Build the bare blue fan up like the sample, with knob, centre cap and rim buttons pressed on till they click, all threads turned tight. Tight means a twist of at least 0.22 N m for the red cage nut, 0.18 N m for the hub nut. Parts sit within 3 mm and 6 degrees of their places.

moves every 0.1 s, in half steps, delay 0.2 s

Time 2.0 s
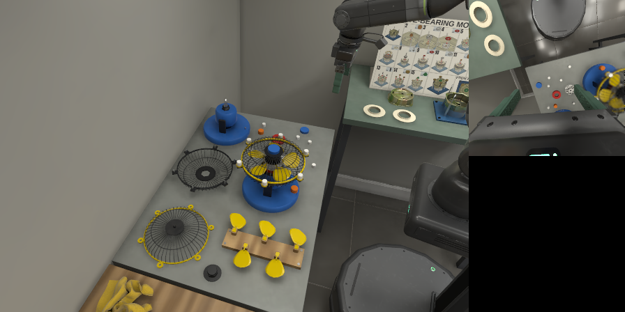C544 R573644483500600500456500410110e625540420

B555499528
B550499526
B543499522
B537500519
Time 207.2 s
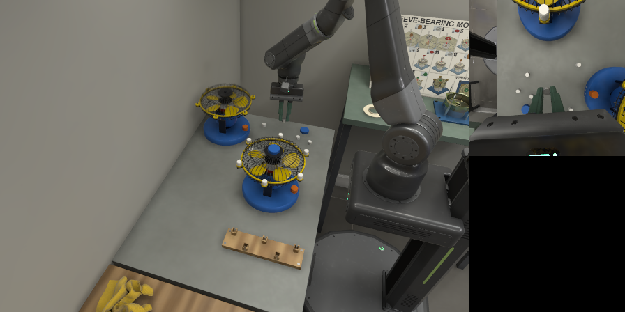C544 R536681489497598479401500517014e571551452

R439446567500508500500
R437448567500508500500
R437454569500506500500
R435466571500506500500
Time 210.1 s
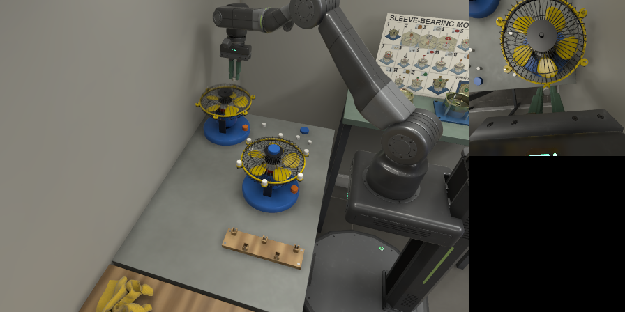C544 R495671534493598480405500531014e550580475

R502508498
hold
hold
hold
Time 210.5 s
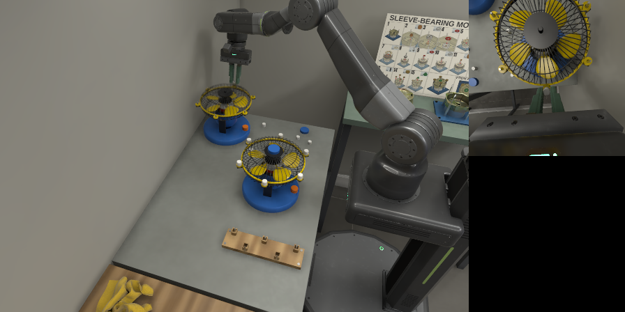C544 R495675534493598480405499531014e550581475

R502498498500500500511
hold
hold
hold
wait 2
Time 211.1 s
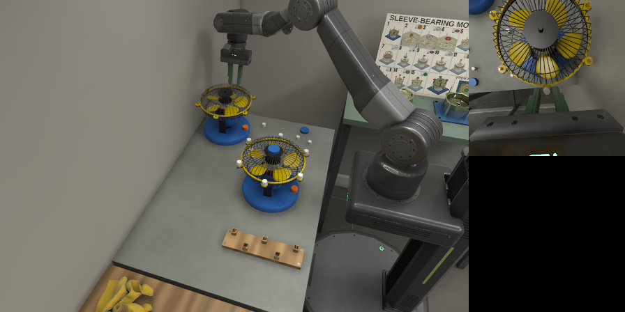C544 R495675534493598480405499531025e550581475

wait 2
R502476496
R502458496
R506466497506500499500
R510492497512500497500
R513506494517500494500
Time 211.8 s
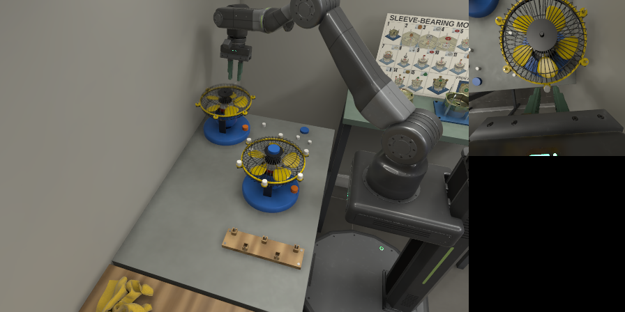C544 R496669534493598482405499531025e551578474

R518508496523500491500
R518506496521500492500
R511504495517498494500
R508508497510500497500
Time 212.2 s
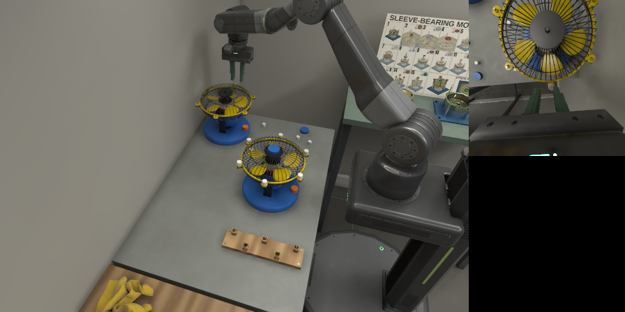C544 R499671533498600496405500531025e551574469

R504510498
R502510500
R502508498
hold
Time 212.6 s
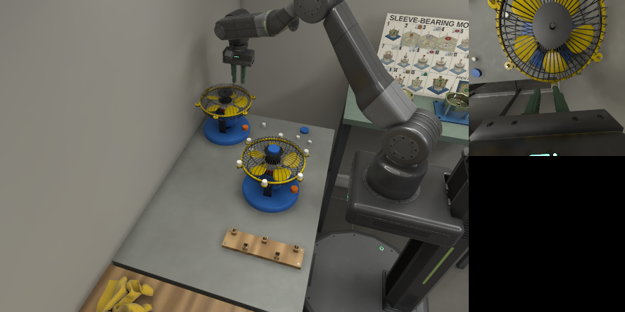C544 R499673533500600500405500531025e551573468

hold
hold
R502508498
R502516498
R502522498
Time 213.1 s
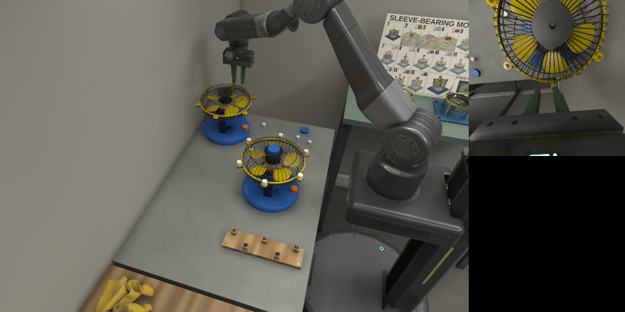C544 R499674533499600500405499531025e551573468

R502528496
R502528496
hold
hold
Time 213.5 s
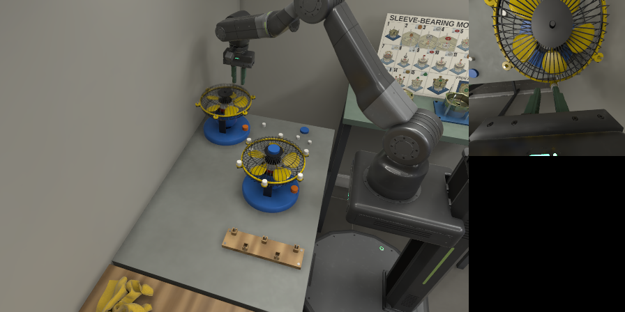C544 R499674533498600501405498531025e551573468

R502506498498500496503
R504484496
R513462487500500496500
R525444473
R543446453
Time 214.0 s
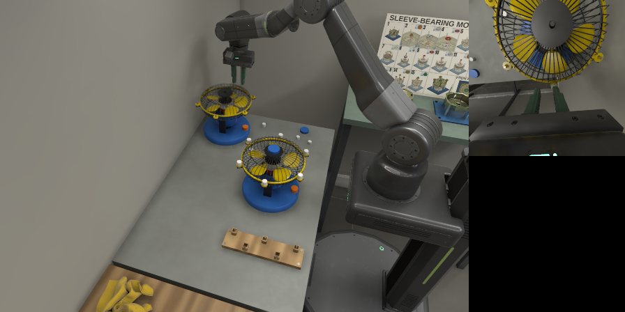C544 R499673533499600500405499531025e551573468

R558458437
R565478429
R566498426
R567522428
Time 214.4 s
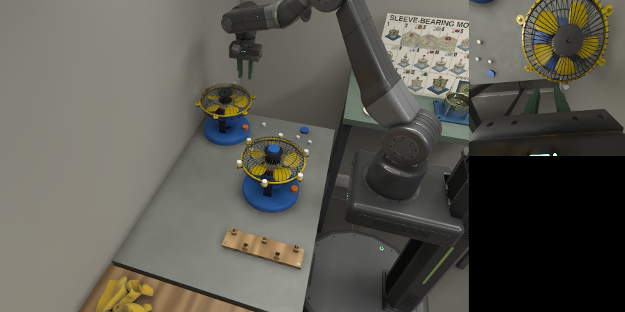C544 R509663523500600500405500531028e562559457

R567540430
R565552433
R563556433
R561558433
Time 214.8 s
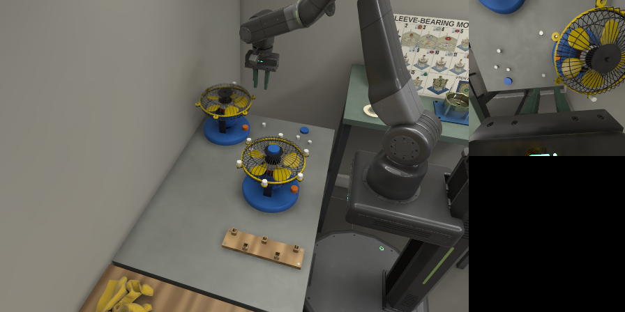C544 R523669508500600500405500531028e569552450

R561558433
R561560433
R561560435
R561560435
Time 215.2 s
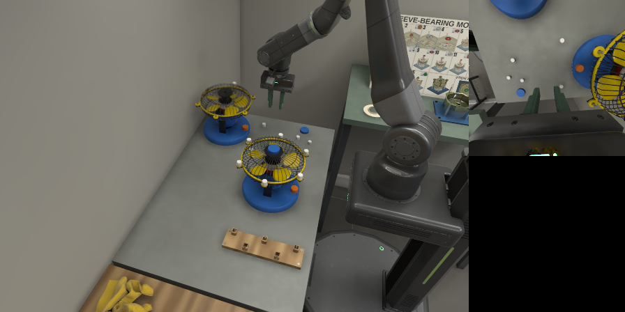C544 R536681494500600500405500531028e570550447

R561558435
R558558437
R552556444
R536548462
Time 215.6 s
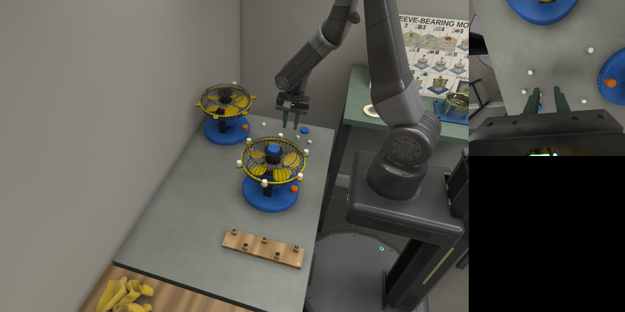C544 R549694480500600500405500531028e567552447

R518536482
R505520493
hold
hold
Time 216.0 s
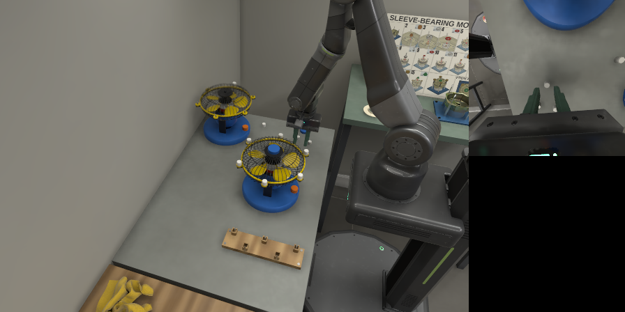C544 R555704474500600500405500531028e561556450

hold
hold
hold
R500500502
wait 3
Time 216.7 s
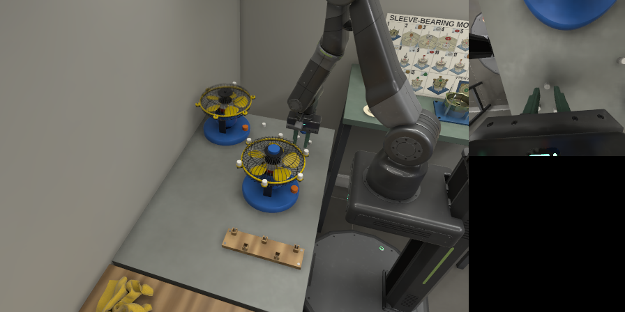C544 R555704474500600500405500531028e561556450

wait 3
R502522498
R502544498
R500548500
R500534500
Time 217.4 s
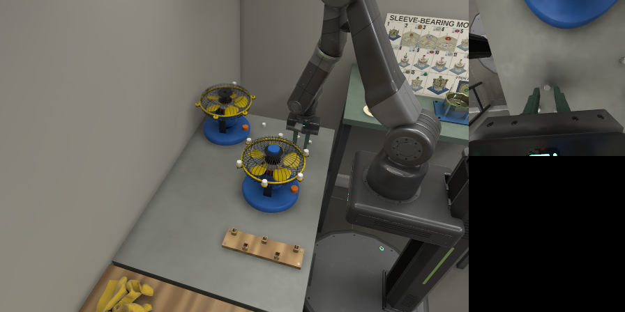C544 R555709474500600500405500531028e557560453

R502518498
hold
hold
hold
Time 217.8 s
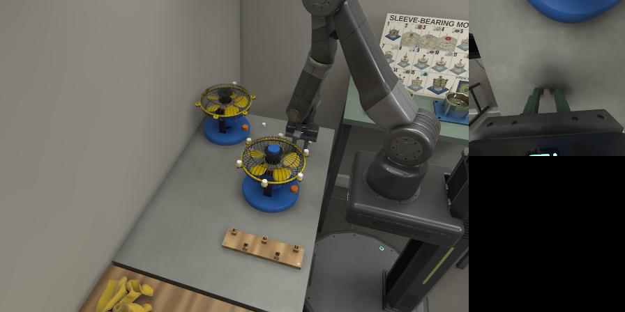C544 R555714474500600500405500531028e553564456

R500498500500500500472
hold
hold
R502500498
hold
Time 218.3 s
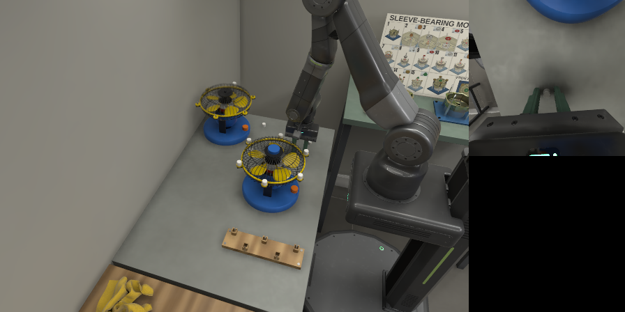C544 R555713474500600500405500531014e553564456

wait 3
R502492500
R500480500
R486458500
R470436501
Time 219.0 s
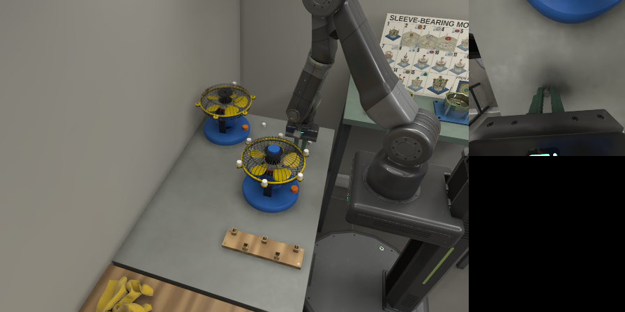C544 R555712474500600500405500531013e554562455

R452424503
R438424507
R432424507
R430424508
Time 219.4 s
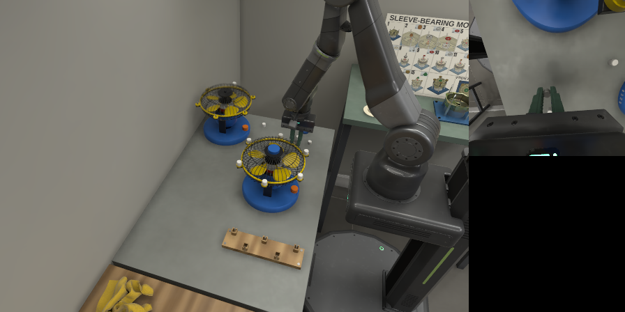C544 R547699475500600500405500531013e563553445

R430424506
R430424506
R426428508
R422434509
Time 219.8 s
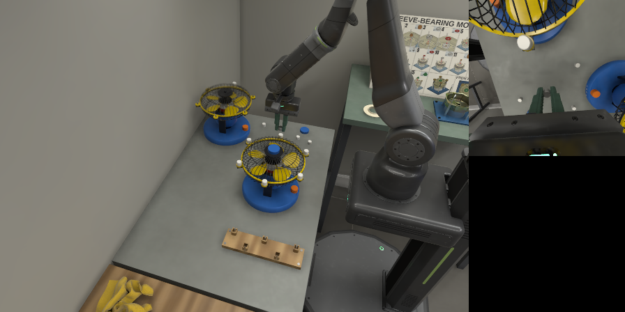C544 R532683476500600500405500531013e569548438

R417444509
R411456510
R402470509
R401482511
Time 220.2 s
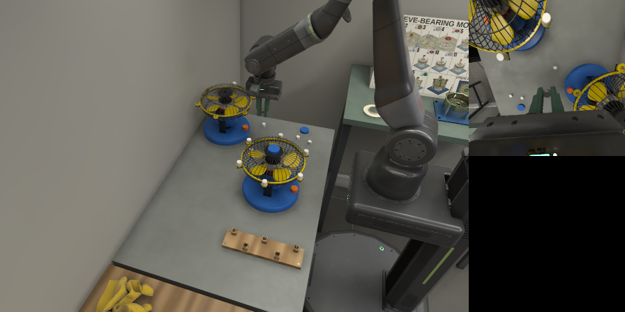C544 R515670478500600500405500531013e566549436

R399492511
R401498511
R410500508
R424504506
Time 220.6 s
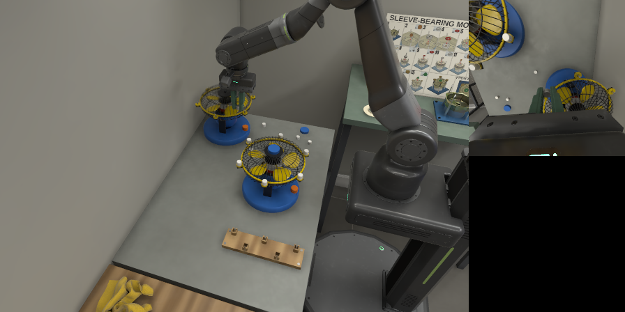C544 R493667481501600500405501531013e554556438

R450512505
R476520503
R494514501
hold
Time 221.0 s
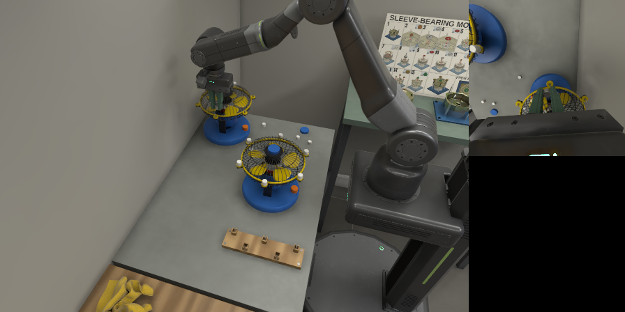C544 R479669482501600500405501531013e546563440

hold
hold
hold
hold
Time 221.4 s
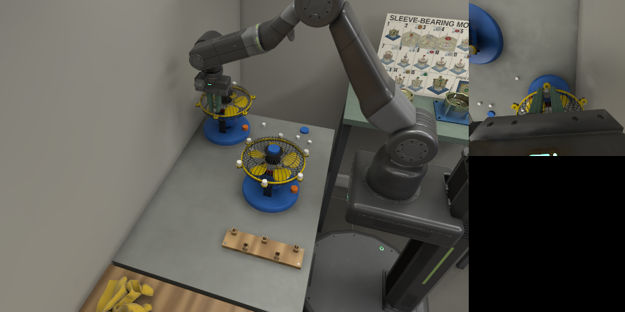C544 R478670482500600500405500531013e546563440

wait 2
R502512498
R502526498
R500526500
R500516500
R502506500
hold
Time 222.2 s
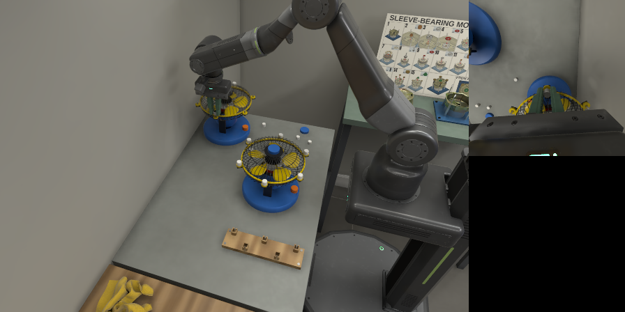C544 R478674483500600500405500531013e544565440

hold
R502498498500500502511
hold
R502498498500500500500
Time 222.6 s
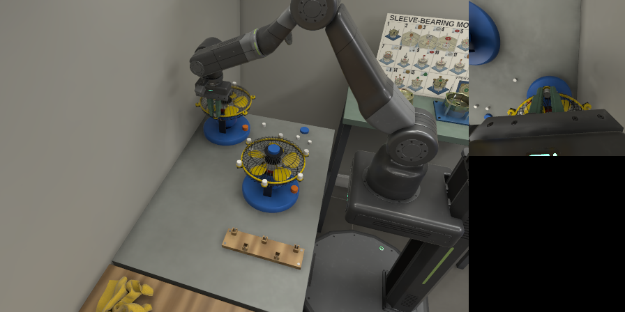C544 R478675483500600500405500531013e544565441

hold
hold
hold
R502486500
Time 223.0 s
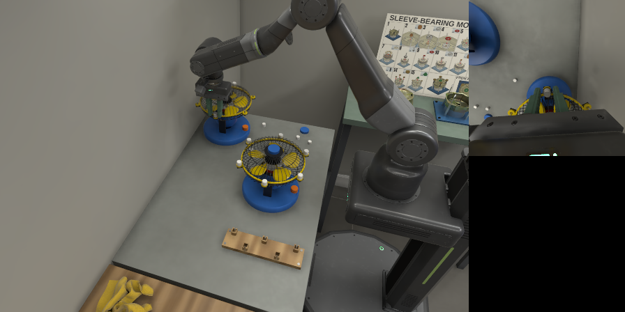C544 R478675482500600500405500531024e544565440

R504474500
R517478494
R529494491
R523506493
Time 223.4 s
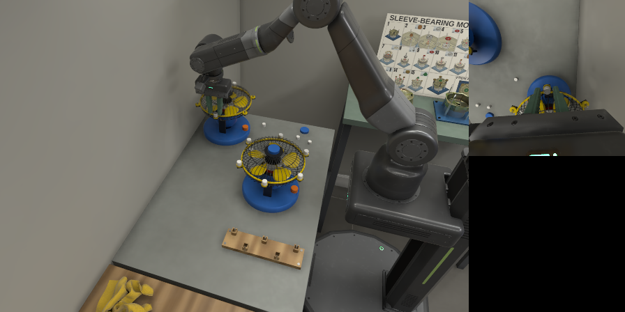C544 R479672482500600500405500531024e545564440

R510514497
hold
hold
hold
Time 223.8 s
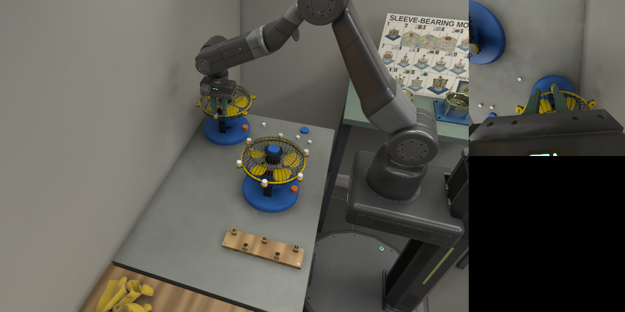C544 R482673481500600500405500531024e547562439

R502510500
R502516500
R502524498
R502528498
R502528498
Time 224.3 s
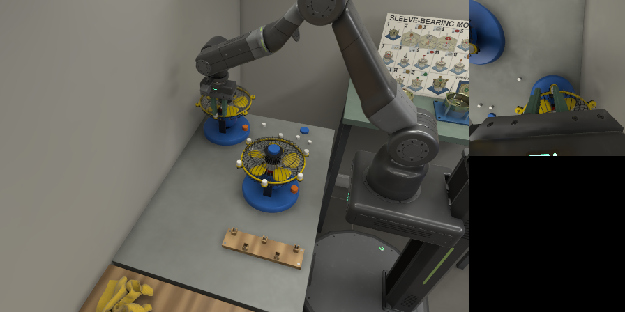C544 R482674481499600501405499531024e547562440

hold
hold
R502506498498500496504
R504484500
R516462500
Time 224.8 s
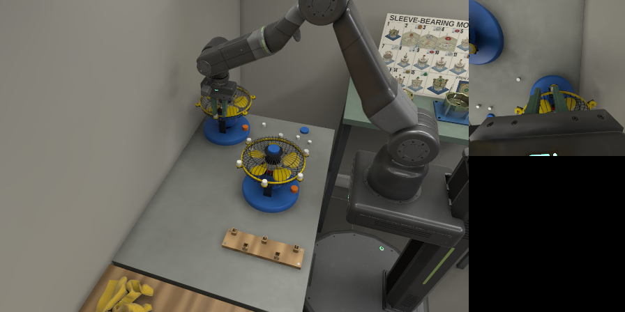C544 R482674481498600501405498531024e547562439

R536446500
R564446501
R587458505
R599478505
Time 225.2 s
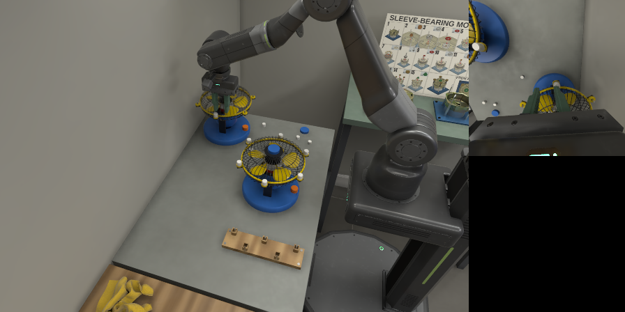C544 R487666481499600500405499531028e555556438

R603500505
R603524505
R599542505
R595552506
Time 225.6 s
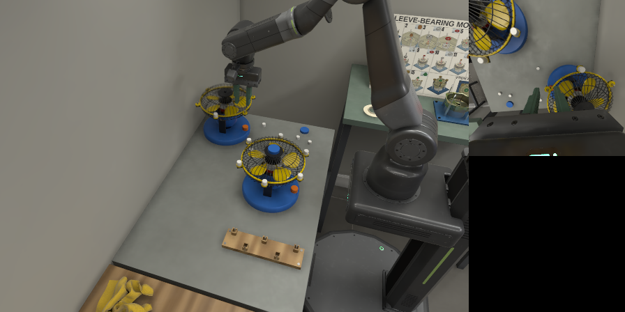C544 R508664483499600500405499531028e568548437

R593556506
R593558504
R593560504
R593560504
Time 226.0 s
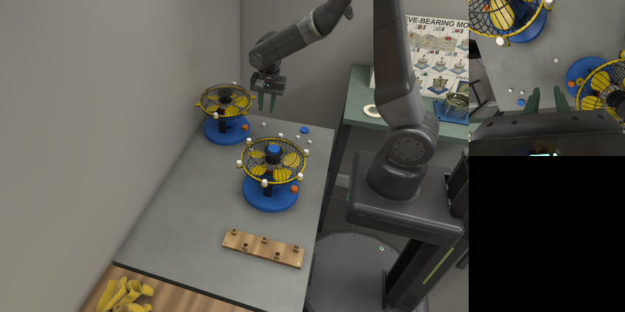C544 R528675484499600500405499531028e572547440

R593558504
R593558504
R591558504
R587558505
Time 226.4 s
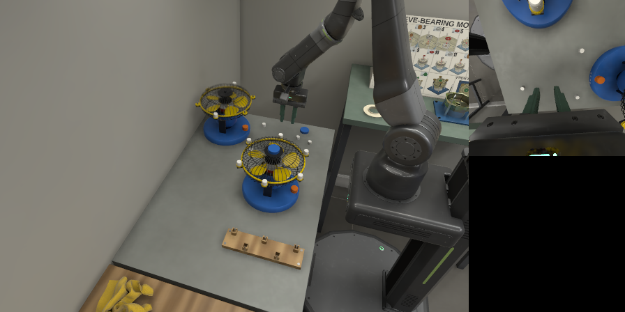C544 R545686485499600500405499531028e572548445

R579556503
R555548502
R526536501
R508520499
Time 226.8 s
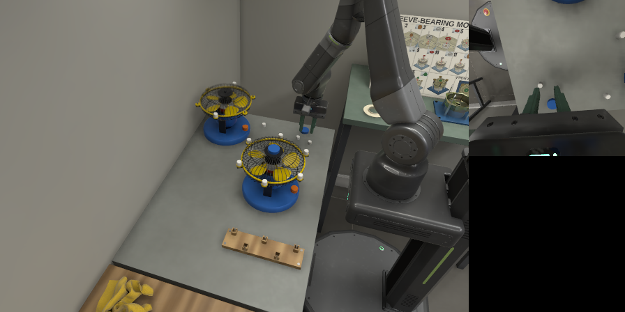C544 R565700486499600500405499531028e571554458

hold
R502500498
hold
hold
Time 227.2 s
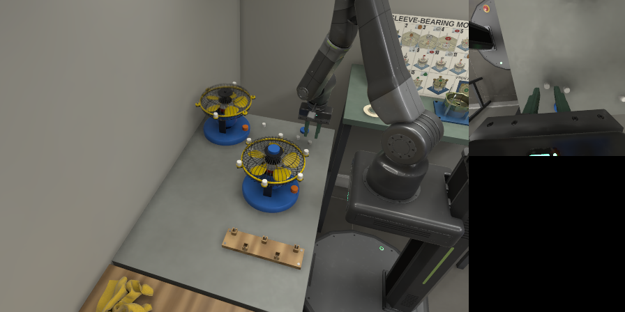C544 R567704486500600500405500531028e569556461

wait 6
R500522498
R500544498
R498548500
R500534500
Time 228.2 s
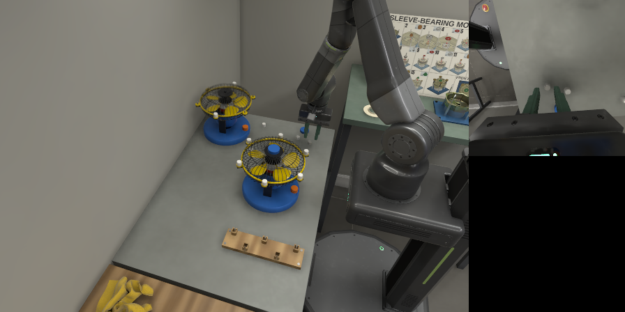C544 R567709486500600500405500531028e566560464

R502518498
R502504498500500500500
hold
hold
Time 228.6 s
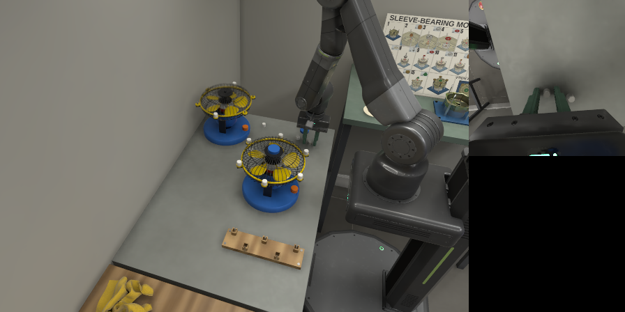C544 R567714486500600500405500531028e563564467

R500500498500500500472
hold
hold
hold
hold
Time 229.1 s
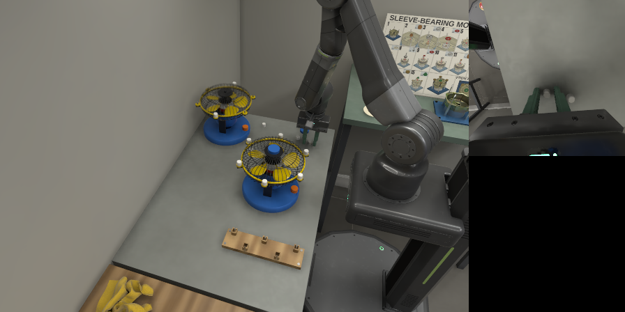C544 R567714486500600500405500531028e562564467

hold
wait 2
R502490498
R500480498
R486462500500492500500
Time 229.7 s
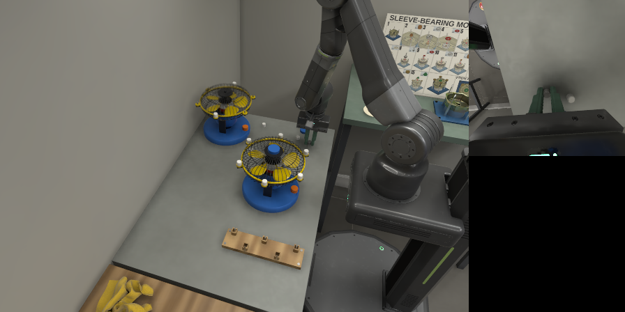C544 R567713486500600500405500531013e563564467

R468448500500484500500
R448444500500474500500
R432446499500466500500
R424446500500462500500
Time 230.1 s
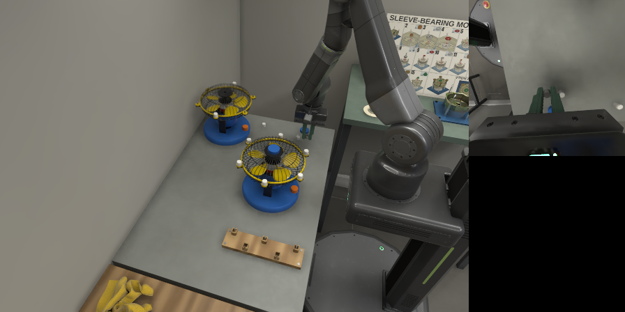C544 R561704486500600500402500520013e566557459

R422448501500462500500
R424448502500462500500
R424448502500462500500
R424446500500464502500
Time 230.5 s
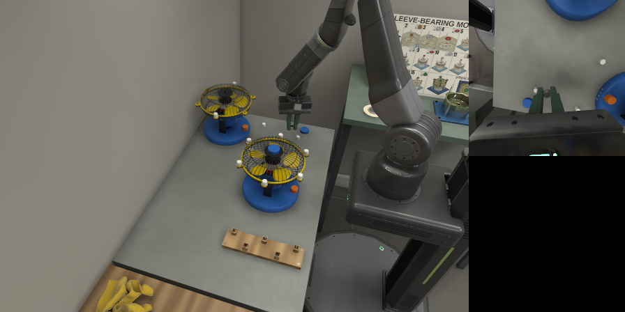C544 R544693487501600500400501492013e567552449

R424448500500462502500
R424448502500462500500
R424448502500462500500
R424446500500462500500
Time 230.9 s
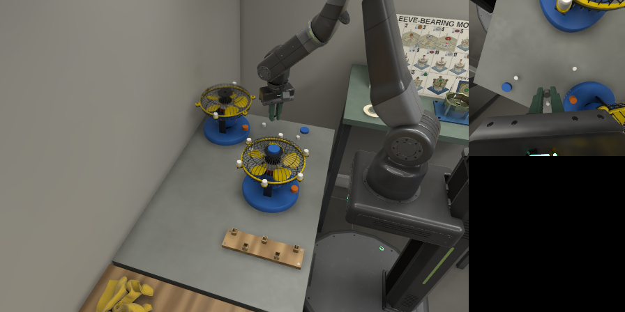C544 R527681488500600500406500465013e566551444

R424448500500464500500
R430454502500466502500
R440464501500470502500
R462484500500480500500
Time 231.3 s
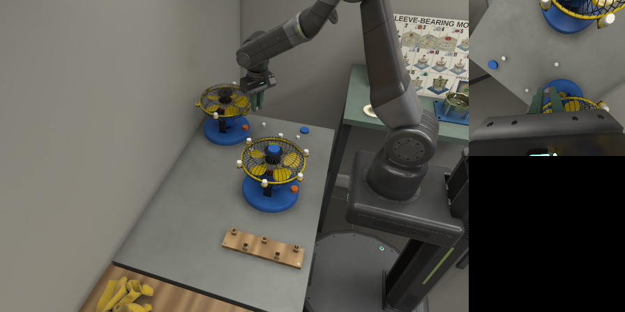C544 R511671488500600500419500441013e563551441

R482506498500490500500
R494512499
hold
hold
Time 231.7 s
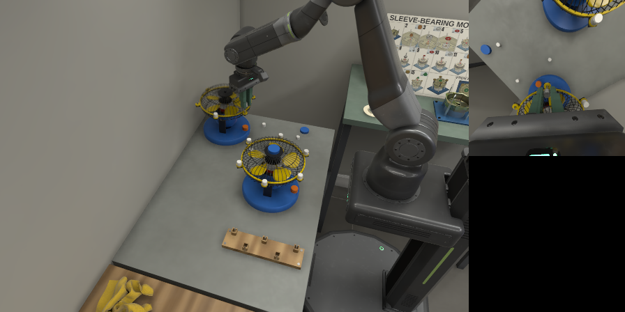C544 R505670488500600500425500433013e561553441

hold
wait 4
R502512500
R502524500498498500500
R502526498
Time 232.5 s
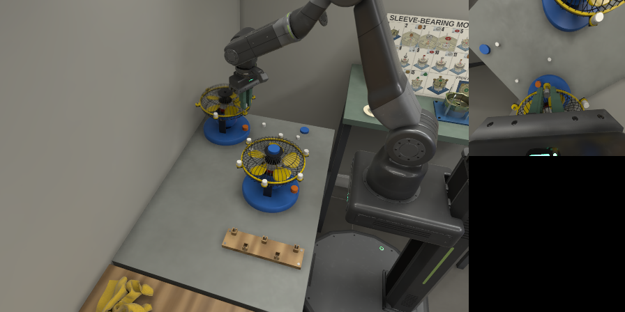C544 R505671488500600500425500434013e560554442

R500516498500500500500
R502506498
hold
hold
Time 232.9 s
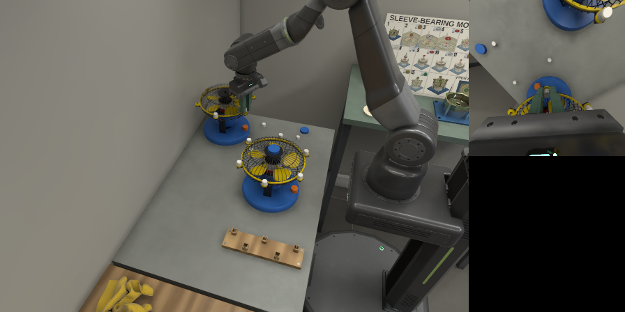C544 R505675488500600500426500433013e558555443

hold
hold
hold
hold
hold
R502498498500500500511
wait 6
